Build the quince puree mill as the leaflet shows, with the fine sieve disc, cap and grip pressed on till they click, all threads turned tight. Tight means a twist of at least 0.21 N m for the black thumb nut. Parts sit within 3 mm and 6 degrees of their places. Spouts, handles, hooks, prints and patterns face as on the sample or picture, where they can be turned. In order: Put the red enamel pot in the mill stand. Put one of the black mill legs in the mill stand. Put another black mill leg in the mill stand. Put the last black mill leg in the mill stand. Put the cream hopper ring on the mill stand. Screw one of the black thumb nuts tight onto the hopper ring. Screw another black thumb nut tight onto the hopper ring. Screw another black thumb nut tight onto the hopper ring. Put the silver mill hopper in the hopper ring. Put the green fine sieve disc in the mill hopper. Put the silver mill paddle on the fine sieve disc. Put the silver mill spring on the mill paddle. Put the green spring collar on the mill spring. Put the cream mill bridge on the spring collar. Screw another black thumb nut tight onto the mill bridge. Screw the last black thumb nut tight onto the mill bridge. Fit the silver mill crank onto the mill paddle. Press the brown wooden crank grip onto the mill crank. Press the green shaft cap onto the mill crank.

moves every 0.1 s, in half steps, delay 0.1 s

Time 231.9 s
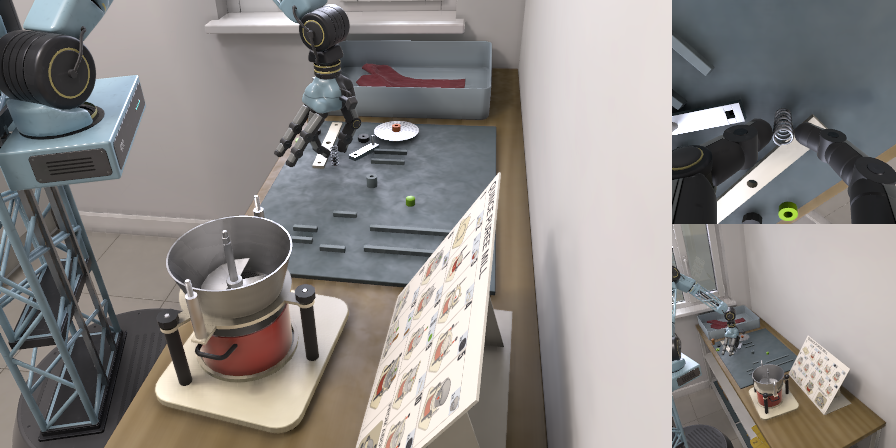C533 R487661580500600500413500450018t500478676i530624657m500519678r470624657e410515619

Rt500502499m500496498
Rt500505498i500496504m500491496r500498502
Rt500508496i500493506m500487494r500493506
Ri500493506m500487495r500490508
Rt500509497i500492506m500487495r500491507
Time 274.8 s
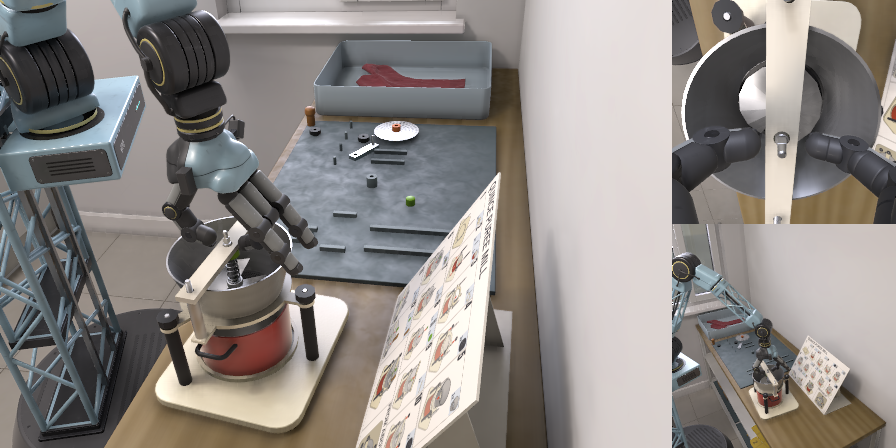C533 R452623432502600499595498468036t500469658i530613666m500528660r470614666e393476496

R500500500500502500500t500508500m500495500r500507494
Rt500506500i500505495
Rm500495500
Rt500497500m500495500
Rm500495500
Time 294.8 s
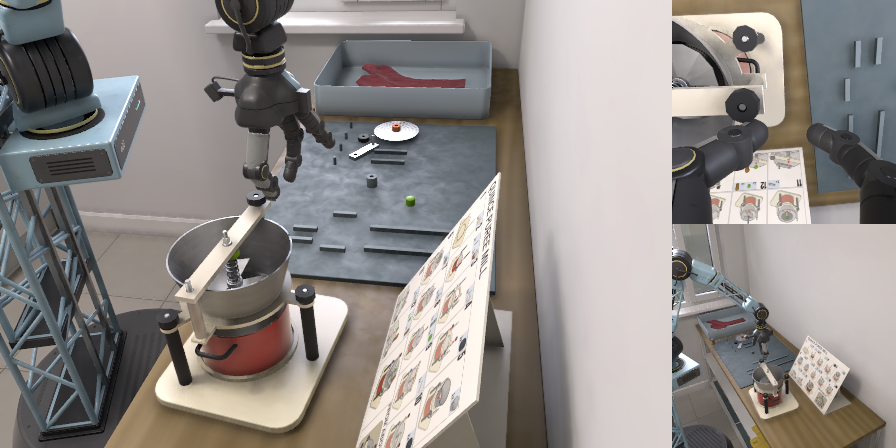C533 R469616462500600500540501592034t500474674i530624657m500531678r470623659e388473500

R453502504t500491502
R454504527t500493501
R464504544
R485502553t500501500
R503500553t500504500
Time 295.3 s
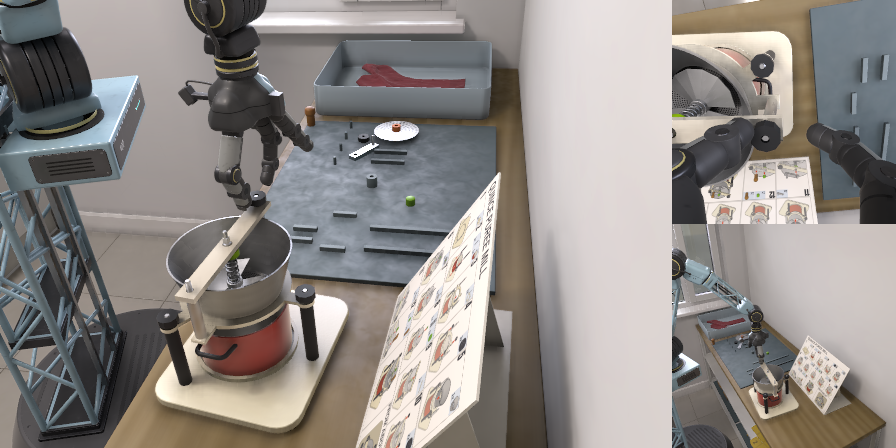C533 R459616463500600499540501592049t500459677i530624657m500531678r470623659e382471505

R523500541t500507499
R538500523t500509499
R546500498t500509499
R547500472t500506499
R533500456t500502500
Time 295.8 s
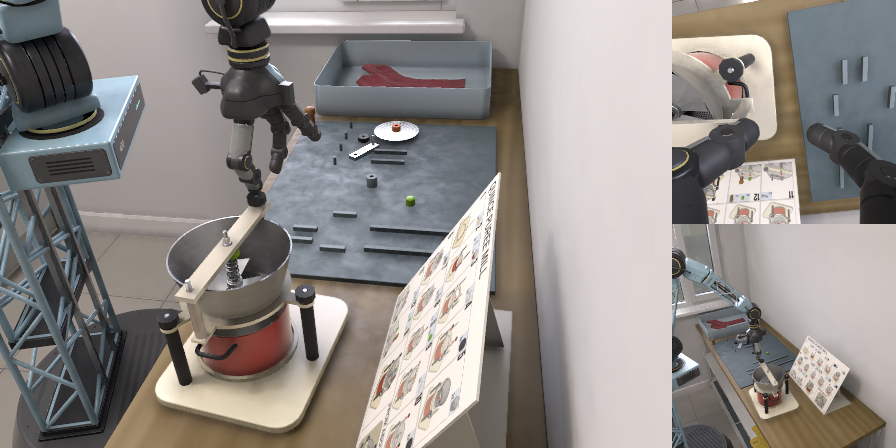C533 R464616471499600499541501591041t500467676i530624657m500531678r470623659e384471506

R516500449
R496502450t500495501
R477500459t500492502
R460500482t500491502
R454502505t500491502
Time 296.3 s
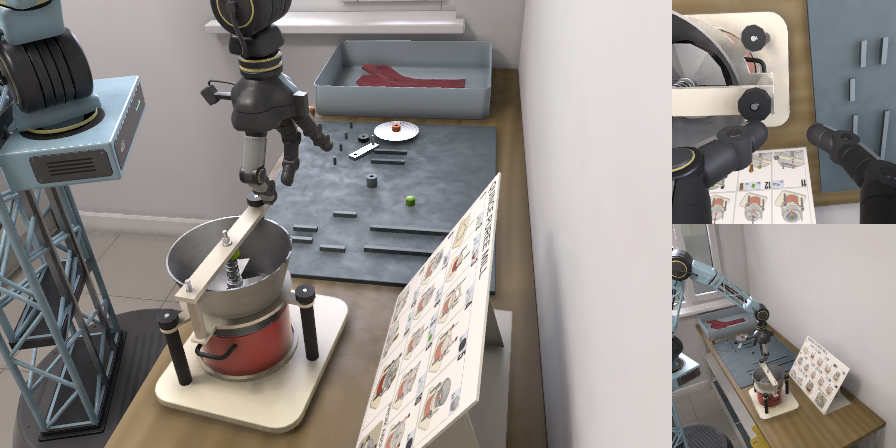C533 R467616460500600500540501592036t500472674i530624657m500531678r470623659e387473500

R455504528t500493502
R464504544
R485502553
R499500551t500504499
R491500526t500506499
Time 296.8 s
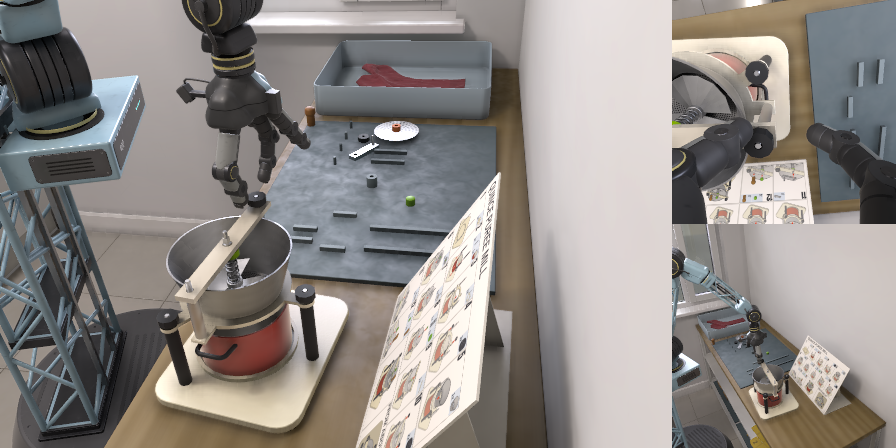C533 R458616466500600499540501592050t500458677i530624657m500531678r470623659e382470506

R479500494t500508498
R480502462t500506499
R497500442
R519500446
R530500461
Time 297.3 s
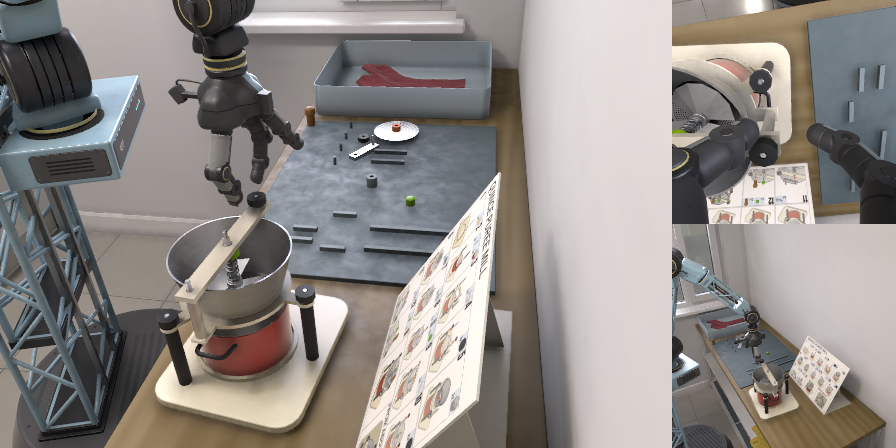C533 R456616462500600500540500592042t500465676i530624657m500531678r470623659e381470506

R523500480
R510500494
hold
hold
R505500512
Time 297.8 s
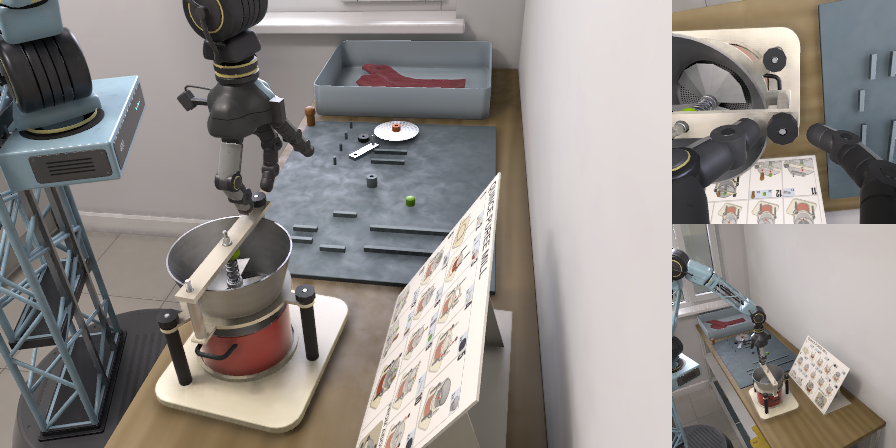C533 R460616457500600500540500592042t500466676i530624657m500531678r470623659e384472501

R505500524
R495500536
R481500545
R486500554
R505502554t500507499
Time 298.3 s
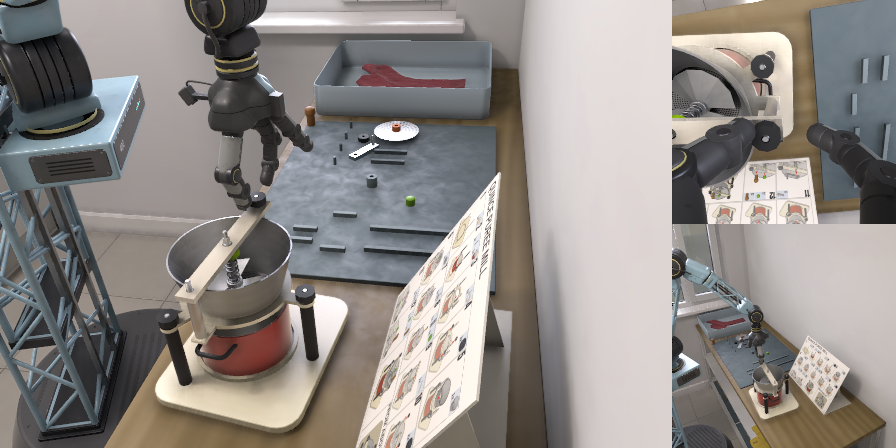C533 R459616463500600499540501592047t500461677i530624657m500531678r470623659e382471505

R526502539t500508498
R535502520t500507498
R541500496t500505499e520512472
R540500476t500501500
R530500458t500498501
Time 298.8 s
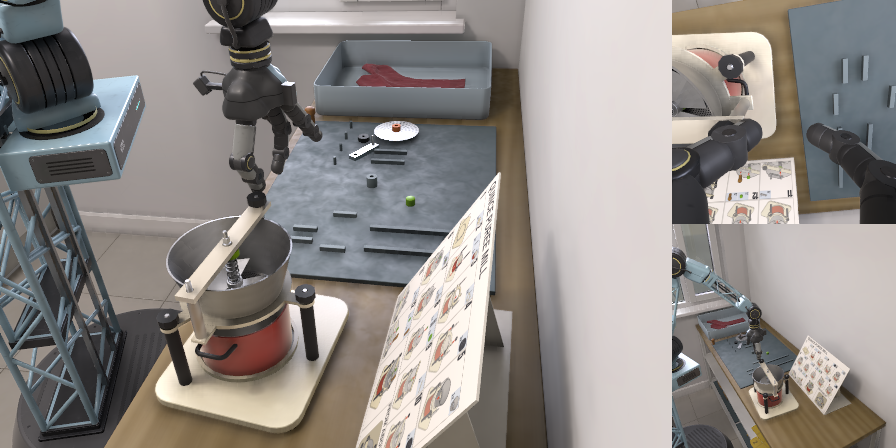C533 R464616471499600499540501592039t500468675i530624657m500531678r470623659e384471506

R519500452
R514502458t500494502
R511500470t500492502
R489500472t500495501
R462498469t500499500
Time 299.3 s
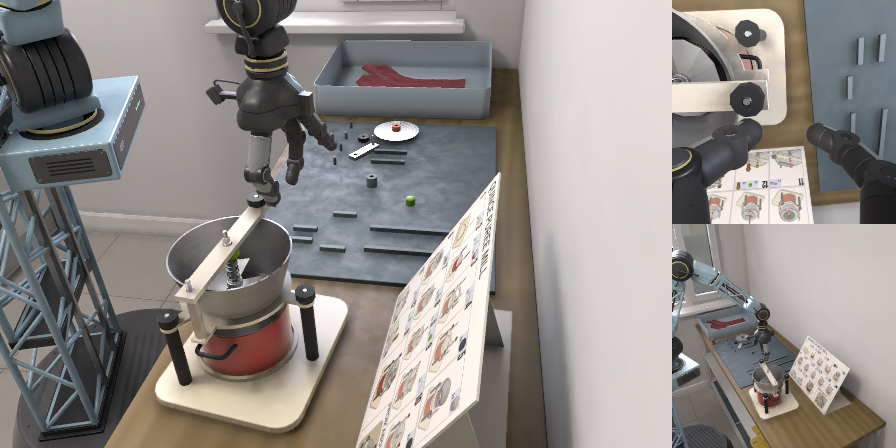C533 R470616461499600500540500592041t500467676i530624657m500531678r470623659e389474499

R446500478
R451500495
R470500505
hold
hold
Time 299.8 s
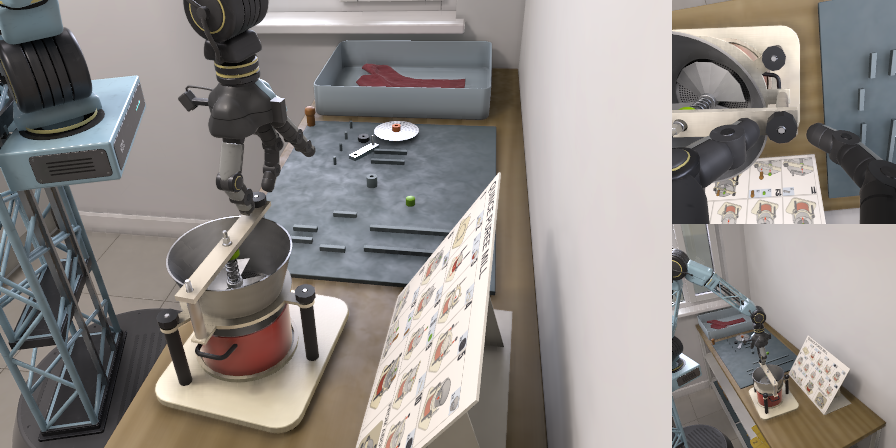C533 R460616457500600499540500592042t500466676i530624657m500531678r470623659e383472501

hold
R506500510
R507500520
R496500535
R483500544
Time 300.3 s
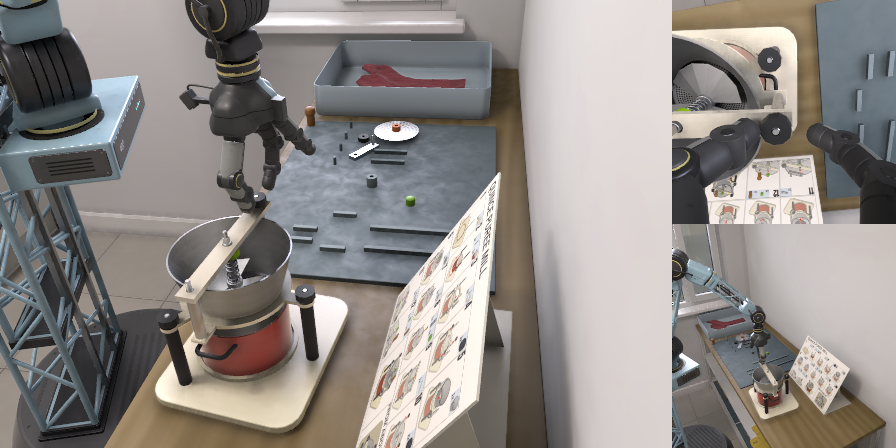C533 R461616459500600499540501592043t500465676i530624657m500531678r470623659e384472502

R486500554t500505499
R499502551t500508499
R493502525t500509498
R478500493t500508498
R480500459t500504499
